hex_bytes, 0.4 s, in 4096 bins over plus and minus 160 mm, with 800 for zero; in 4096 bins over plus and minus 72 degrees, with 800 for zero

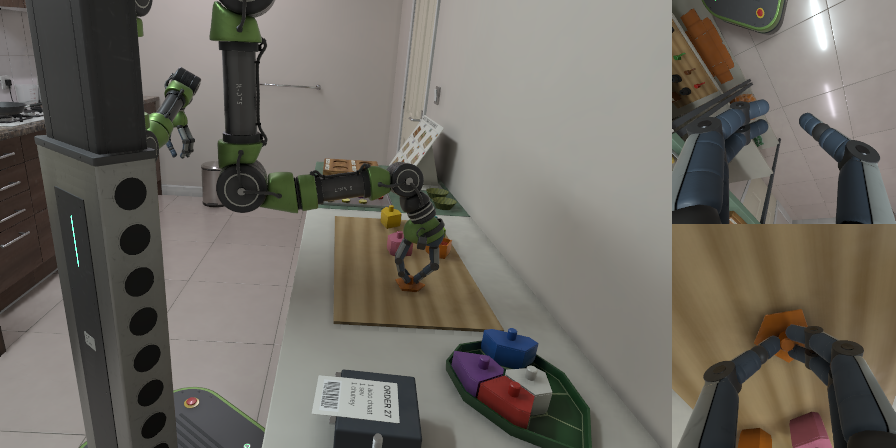R 209 475 954, -10 99 1, -98 -11 14, 5, tips 0 -11 145, 12 11 146, -12 11 147. L -507 341 1513, 9 99 -4, -88 10 46, 31, tips 0 25 145, 12 -24 146, -12 -24 146. Base. Camera 1353, 2 35 94, 100 -6 0

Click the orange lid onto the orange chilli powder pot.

7F9805808800800800FFF800800800800800800800800800800800800800800800C08800800800800800800800800800800800800
